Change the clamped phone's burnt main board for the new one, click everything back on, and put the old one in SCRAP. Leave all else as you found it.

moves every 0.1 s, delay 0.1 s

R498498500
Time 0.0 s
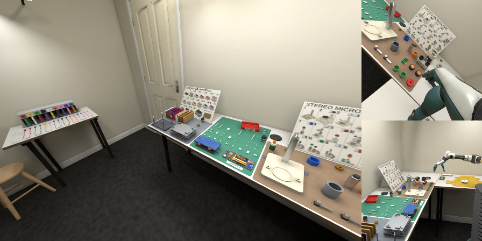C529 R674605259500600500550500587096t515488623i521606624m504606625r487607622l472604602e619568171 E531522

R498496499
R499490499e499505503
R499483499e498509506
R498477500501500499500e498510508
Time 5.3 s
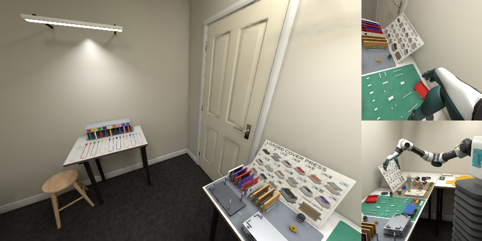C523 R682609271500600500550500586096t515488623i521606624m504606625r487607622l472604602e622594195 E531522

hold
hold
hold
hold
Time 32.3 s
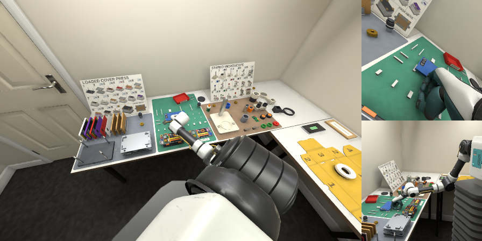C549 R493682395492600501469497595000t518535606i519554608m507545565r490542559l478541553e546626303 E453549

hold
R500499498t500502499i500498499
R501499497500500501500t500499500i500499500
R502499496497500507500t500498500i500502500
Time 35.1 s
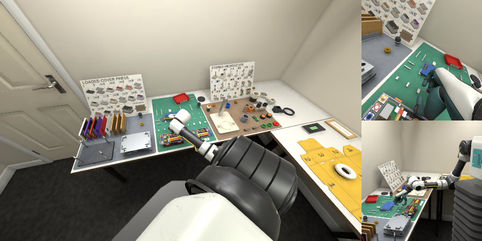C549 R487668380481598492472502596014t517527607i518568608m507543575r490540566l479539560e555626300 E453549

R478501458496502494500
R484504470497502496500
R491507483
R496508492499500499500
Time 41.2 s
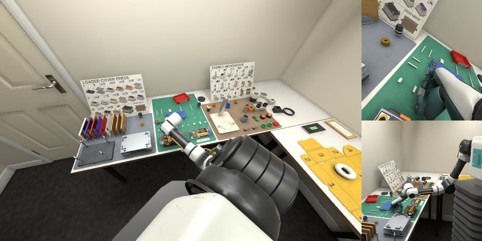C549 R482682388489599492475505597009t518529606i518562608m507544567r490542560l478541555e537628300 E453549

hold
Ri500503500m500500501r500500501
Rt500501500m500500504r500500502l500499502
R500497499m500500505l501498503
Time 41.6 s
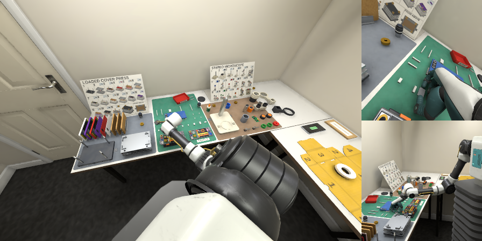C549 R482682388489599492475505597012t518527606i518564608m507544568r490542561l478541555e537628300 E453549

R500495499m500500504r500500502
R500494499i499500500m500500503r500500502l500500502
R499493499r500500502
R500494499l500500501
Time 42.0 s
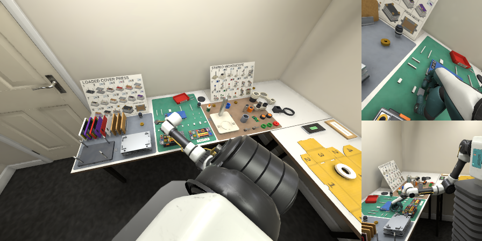C549 R482681387489599492475505597011t518528606i518566608m507543573r490542563l479539558e538628300 E453549

Rr500499501
Rr500499501l501500501
hold
R499498499r500499501
R499497499
R499489499
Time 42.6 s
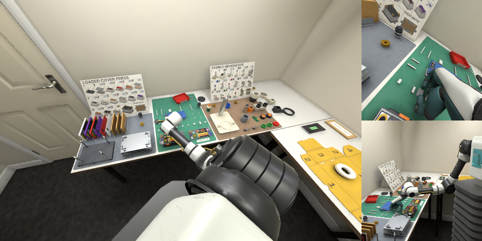C549 R482679387489599492475505597011t518529606i517566608m507543574r490540566l479539560e538628300 E453549

R500479497
R500471488501500500500
R499470475502500501500
R498479459503501501500
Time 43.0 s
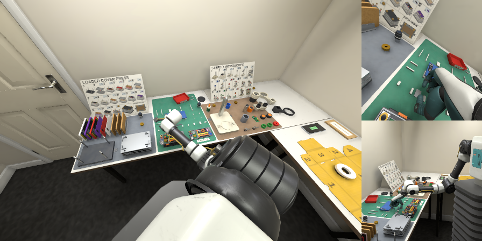C549 R482673386489599492475505597011t518529606i517566608m507543574r490540566l479539560e540628300 E453549

R498490448504501502500
R498497445504501502500
R499499449503501502500
R499504463502500501500
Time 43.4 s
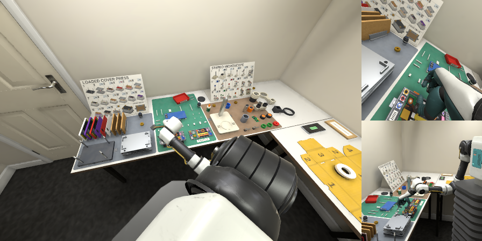C549 R481668368487599498476499597011t518529606i517566608m507543574r490540566l479539560e545633284 E453549

R499509477501500501500
R498510489501500500500
R499507496
R499504499
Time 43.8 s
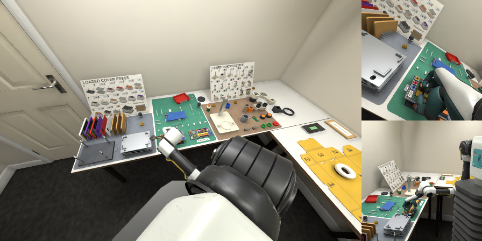C549 R481670358486599500477496597011t518529606i517566608m507543574r490540566l479539560e544634272 E453549

hold
hold
hold
hold
R499500499
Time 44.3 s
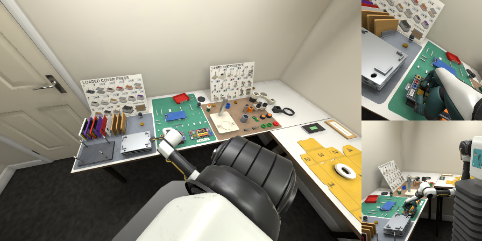C549 R481672357486599500477496597011t518529606i517566608m507543574r490540566l479539560e544634272 E453549

R499502499
R499504499
R500504499
R500503499
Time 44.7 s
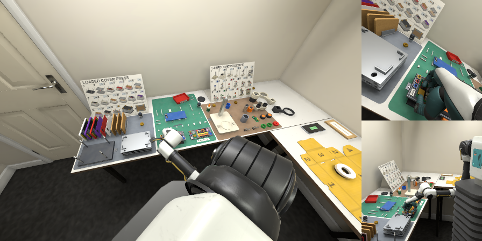C549 R481673357486599500477496597011t518529606i517566608m507543574r490540566l479539560e544634271 E453549

R500502499
hold
R499501499
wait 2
Rt500505500i501495500
hold
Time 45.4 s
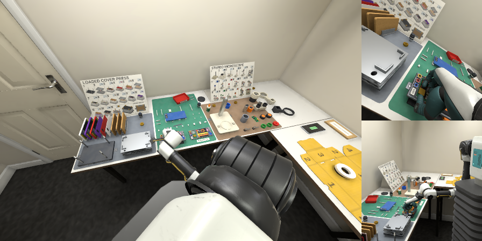C549 R481674357486599501477496597011t518529606i517565608m507543574r490540566l479539560e544634271 E453549

Ri501495500
Ri500495500
Rt500498500i500499500
Rt500499499i500498499m500500499r500500499l500500499
R500499499t500500499i501498498m500500497r500500497l500500497
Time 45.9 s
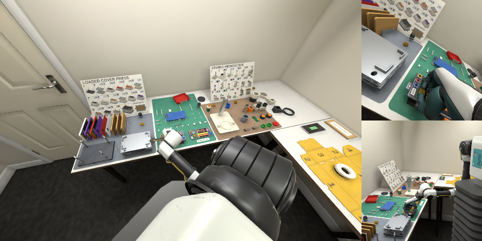C549 R481674357486599501477496597004t518532606i518560608m507543574r490540566l479539560e544634271 E453549

R500498499t500502499i501497499
R499496499i500496499m500500497r500500497l501500497
R499495499m500500497r500500497
R499495500m500500497l500501498
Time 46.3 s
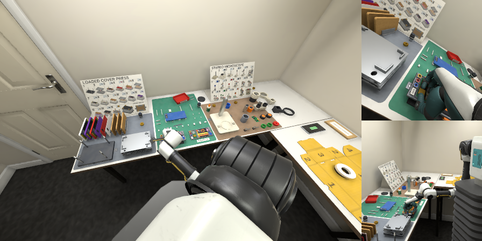C549 R481674357486599500477496597004t518533606i518560608m507543570r490540562l479539556e544634271 E453549

R499495500i501496498m500500497r500501498
R499495500m500501498l500501498
R499495499
R499495499r500501499
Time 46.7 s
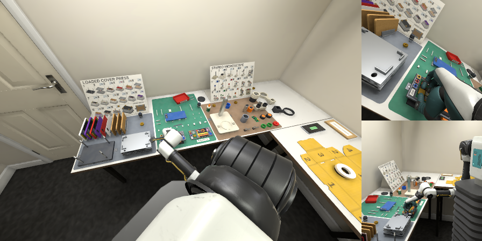C549 R481672357486599500477496597004t518533606i518560608m507544567r490541560l479540554e544634271 E453549

R500495499
R500496500
hold
R499498500
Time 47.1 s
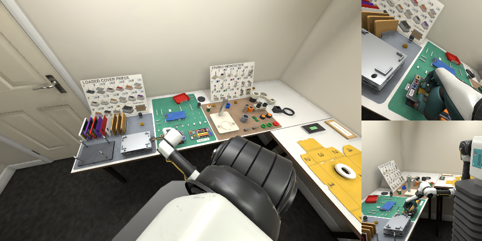C549 R481671357486599500477496597004t518533606i518560608m507544567r490541559l479540553e544634271 E453549

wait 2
R499499499
hold
R499498500
R498493505
R495489512
R489490526t499501499l500500501
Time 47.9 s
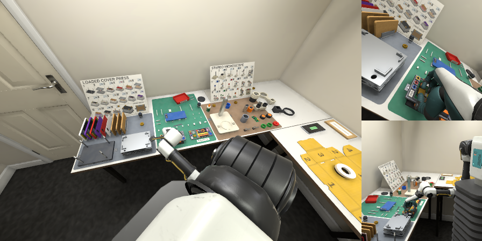C549 R481669359486599500477496597004t518533606i518560608m507544567r490541559l479540553e544634274 E453549

R484495539i500497498m500500501
R482498549500499500500r499500501
R481501551
R484508543
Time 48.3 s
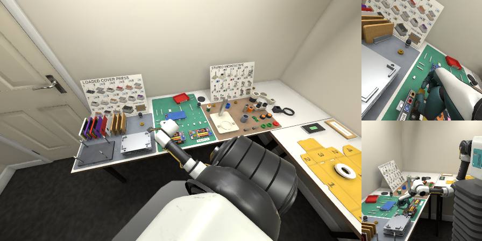C549 R476668372486599500476497597005t518532606i518560608m507544567r490541560l479540554e538633286 E453549

R488516531
R493523515
R497525505
R500521499
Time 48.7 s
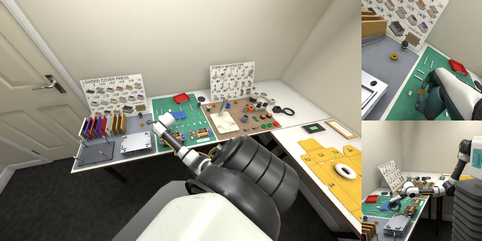C549 R471674385486599500476497597005t517532606i518560608m507544567r490541560l478540554e530630296 E453549

R500514498
R500508498
R500505499
R500502499
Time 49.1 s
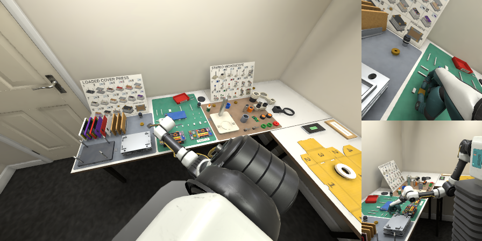C549 R471681386486599500476496597005t517532606i518560608m507544567r490541560l478540554e529630295 E453549

hold
hold
Ri500498499
Rt500499500i500499500
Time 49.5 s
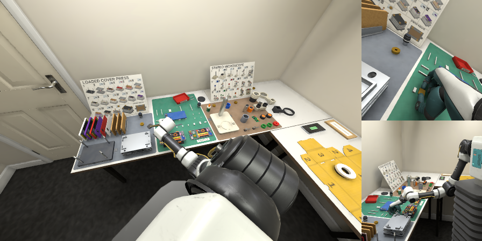C549 R471682386486599500476496597005t517532606i518560608m507544567r490541560l478540554e529630295 E453549

Rt500498500i500502500
Rt500495502i500505500
Rt500497500i499506500m500500502r500500502l500500501
Rm500499504l500500502
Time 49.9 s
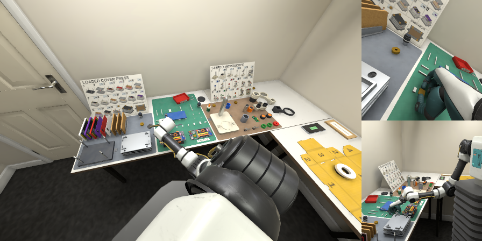C549 R471682385486599500476496597008t517530607i518562608m507544567r490541560l478540554e529630295 E453549

Rm500499504r500500502
Rm500500504r500500502l500500502
R500497499r500500502
R500495499r500500502
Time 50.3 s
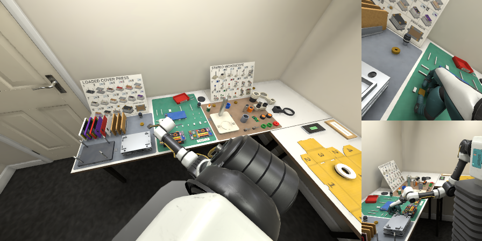C549 R471682385486599500476496597011t517529606i517566608m507543572r490541563l478540557e529630295 E453549

R500493499m499500501r500500502l501500501
R500493499
R500494499r500499501
Rl500499501
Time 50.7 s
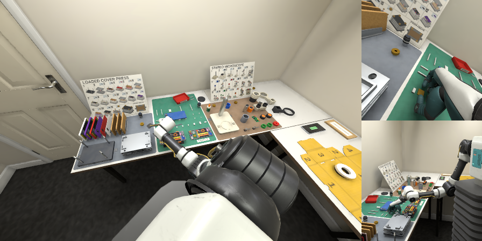C549 R471680385486599500476496597011t517528606i517566608m506544574r490541565l478540558e529630295 E453549

Rr500499501
hold
hold
R499489499t499495500i499504500
R500479499500499500500
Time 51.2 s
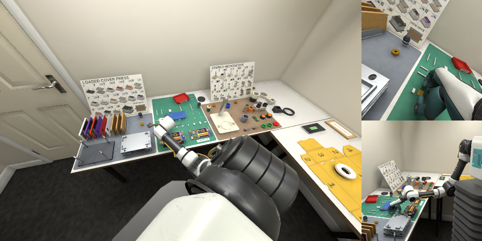C549 R471680385486599500476496597012t517528606i517566608m506544574r490540566l478539559e530630295 E453549

R502470497500493500500
R505468494500485500500
R507477491500476499500
R509489488499470499500
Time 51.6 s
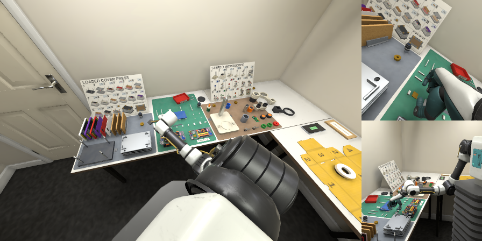C549 R472669384486599498463496593018t517524606i517570608m506544574r490540566l478539559e534630297 E453549

R510497486499467499500
R510498486499466499500
R510498487499466500500
R510498487499466500500
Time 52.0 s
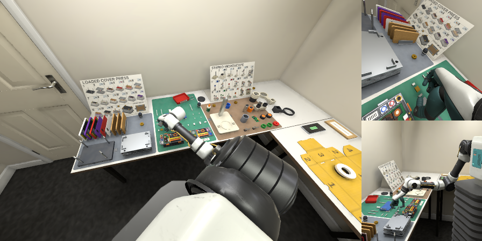C549 R476668379490599492426498568018t517524606i517570608m506544574r490540566l478539559e546626303 E453549

R510498487499466499500
R510499487499466499500
R510499487499466499500
R510499486499467500500
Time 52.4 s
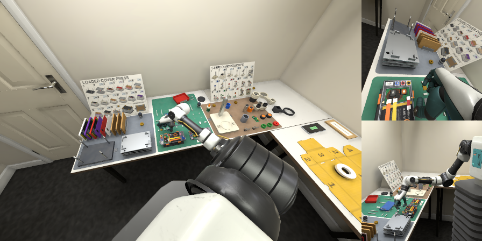C549 R480668374496599488404500527018t517524606i517570608m506544574r490540566l478539559e554620311 E453549

R509498487499469500500
R508499488499472499500
R506501491499478499500
R504504493500485500500
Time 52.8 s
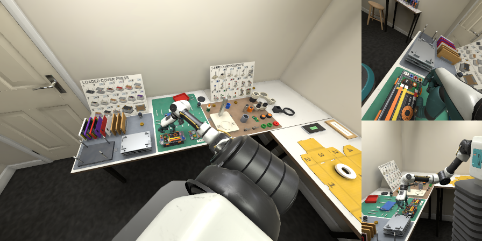C549 R484668369502599487401501486018t517524606i517570608m506544574r490540566l478539559e552617316 E453549

R502506496500492500500
R501506498
R500503499
hold
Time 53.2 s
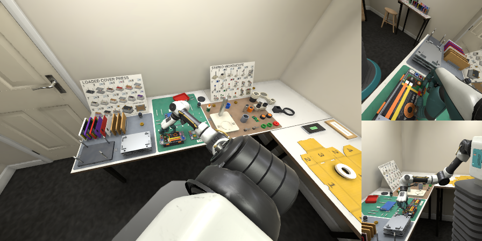C549 R485671368504599487403500476018t517524606i517570608m506544574r490540566l478539559e549617317 E453549

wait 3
R500501499
R500503499
R500504499
R500503499
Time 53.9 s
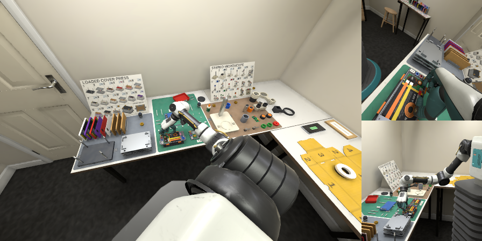C549 R485672368504599487403500476018t517524606i517570608m506544574r490540566l478539559e549618316 E453549

R500502499
R500501499
hold
hold
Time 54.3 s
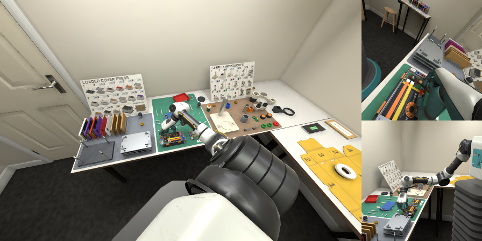C549 R485673368504599487403500476018t517524606i517570608m506544574r490540566l478539559e548618316 E453549

hold
R500500499
hold
hold
Rt501499501
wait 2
Rt501505501i501495500
hold
Rt500504500i500495500
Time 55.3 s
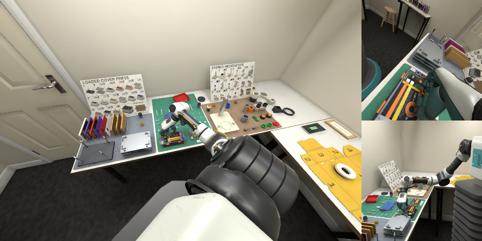C549 R485673368504599487403501476015t517525606i517568608m506544574r490540566l478539559e548618316 E453549

Rt499500500i500495500
Rt499498500i500499500
Rt500502499i501496498r500500499l501500500
Rm500500498r500500497l501500498
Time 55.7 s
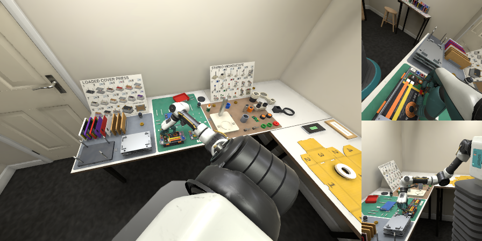C549 R485673368504599487403501476013t517526606i518564608m506544574r490540566l478539559e548618316 E453549

R500498499t500504499i500495498m500500497
R499497498t500504499i501494498m501500497r500500497l500500497
R499496499m501500497r500501497
R499495499m500500497l500501498
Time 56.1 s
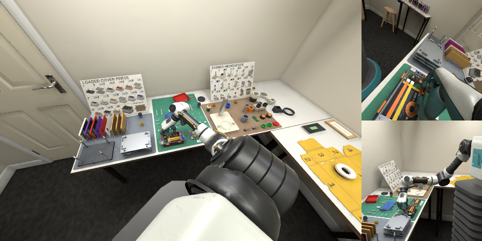C549 R485673368504599487403501476012t517527607i518565609m506544571r490540563l479539556e548618316 E453549

R499494498t500505498i501493497m500500497r500501498
R500493498
R500495499t500506497m500500498r500501498l500500499
R500495500i501492496l500500498
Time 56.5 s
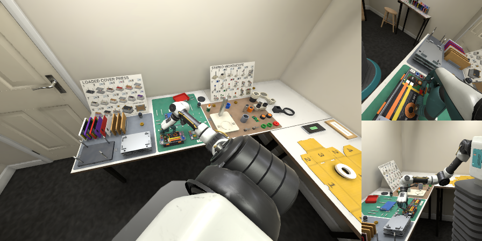C549 R485672368504599487403501476012t517527607i518564608m507544567r490541560l478540555e549618316 E453549

R499495500t501507496m500501498r500501498
R500495499
Rt501509495i502490495m500501498r500501498l501501499
hold
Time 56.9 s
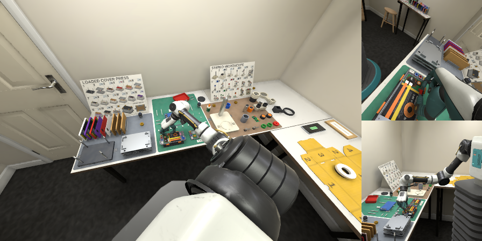C549 R486670368504599487403501476013t517527607i517565608m506545565r490542558l478540553e549617317 E453549

hold
R498494503t501508496i502491496m500500499r500501499l500501499
R497491509t500507496i501492496
R494495519t500506497i501493497m500500499r500500499
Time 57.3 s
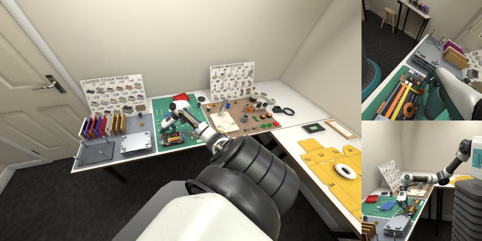C549 R485669369504599487403500476013t517527607i518565608m506545564r490543557l478542552e549617317 E453549

R493504525t500505497
R494514520i501494497
R497521511t501504497
R499523502
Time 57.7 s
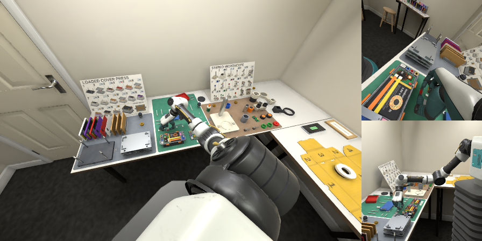C549 R483673377504599486403500476013t517527607i518565608m506545563r490543556l478542551e540615322 E453549

R500520499i501495498
R500514498t500503498
R500509499
R500505499m500500501l500499500
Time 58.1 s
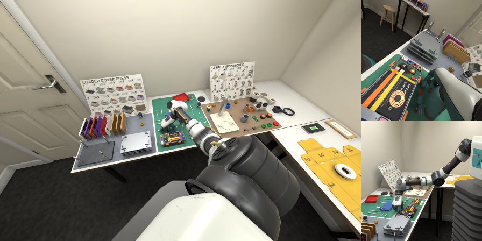C549 R483681377504599486403500476013t518527607i518565608m506545563r490543556l478542551e535615322 E453549

R500503499
hold
Rr500500501
hold
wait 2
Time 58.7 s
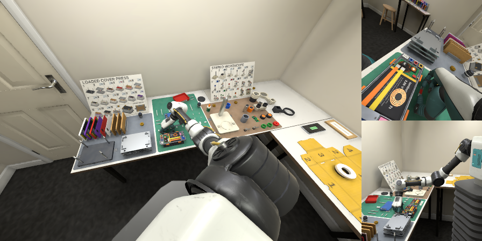C549 R483682378504599487403501476013t518527607i518565608m506545564r490543557l478541551e534615322 E453549

hold
hold
R501498498
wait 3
Rt500501499i500497499
Rt501500500i500499500
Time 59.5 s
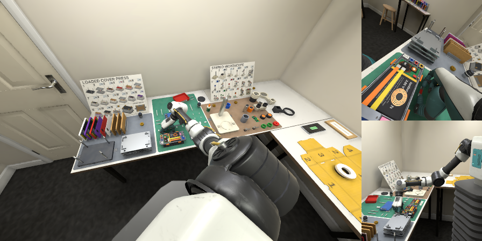C549 R483682377504599487403501476013t518527607i518565608m506545564r490543557l478541551e534615322 E453549

Rt500498500i500502500
Rt499495501i500505500
Rt499495500i499506500
Rt499498499m500499505r500498503l500499504
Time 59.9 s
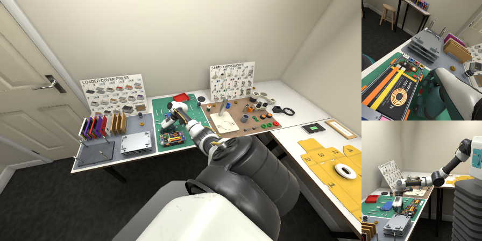C549 R483682377504599487403501476016t518525607i518567608m506545564r490543557l478541551e534615322 E453549

hold
Ri500500499m500499505r500498503
R500497499r500500502l501500502
R500495499m500500503r500500503l501499502
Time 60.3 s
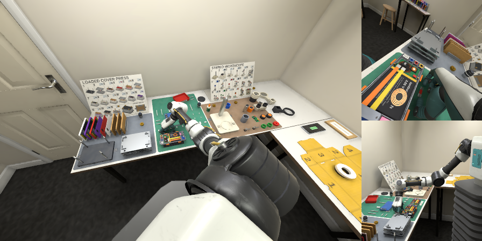C549 R483682377504599487403501476019t517523606i517571608m506544569r490540561l478540555e534615322 E453549

R500493499m500500503r500501503l501499503
R500492498m500500503r500499503
R500493498m500500502r500500502l500500502
Rr500500502
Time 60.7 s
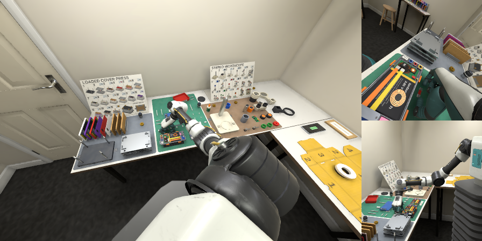C549 R483680377504599487403500476019t517523606i517571608m506543573r490541564l479539558e535615322 E453549

Rm500500501l500500501
hold
hold
R500490499t499494500i499507500
R500481498500501499500
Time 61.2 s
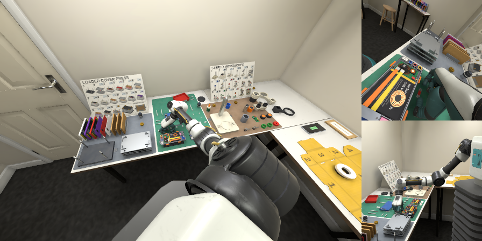C549 R483680377504599487403500476019t517523606i517571608m506543574r490541566l479539559e536615322 E453549

R502474493500506500500
R504474485500513500500
R507482476500522500500
R508491470500528500500
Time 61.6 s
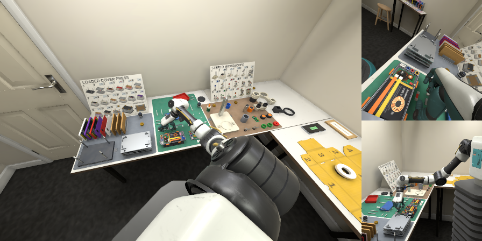C549 R484672375503599487401501484028t516517606i516578608m506543574r490541566l479539559e545616319 E453549

R508497467500530501500
R507498467500530501500
R506498470500528501500
R505499473500525501500
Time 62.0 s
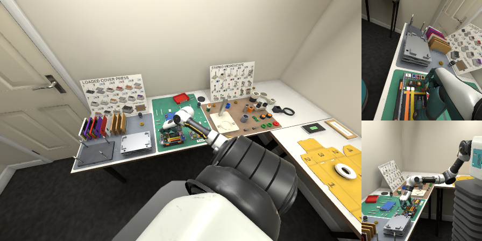C549 R487670363498599487403501523028t516517607i516578608m506543574r490541566l479539559e565618307 E453549

R503500480500519501500
R502501486500513500500
R501502493500507500500
R500504497
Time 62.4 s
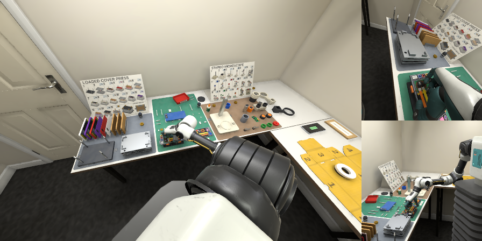C549 R489670355493599488413500549028t516517607i516578608m506543574r490541566l479539559e572620296 E453549

R499503499
hold
hold
hold
